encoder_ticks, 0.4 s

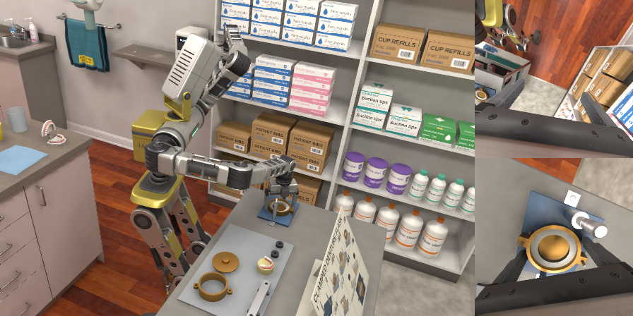R joints 89 7 -104 71 -86 76 -49, 490 4 33, 0 0 -100, 92 38 0, 108. L joints 141 -8 67 104 32 98 67, 131 465 402, 0 0 -100, 0 100 0, 110. Torso joints 422. Base. Camera 540 -1333 1052, -16 84 -52, 97 22 7
3065,2127,864,2856,1069,2916,1493,108,3656,1959,2805,3236,2417,3165,2815,110,422,0,0,2048

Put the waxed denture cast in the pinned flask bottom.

3081,2131,873,2865,1080,2932,1495,108,3657,1959,2805,3236,2417,3165,2815,110,422,0,0,2048
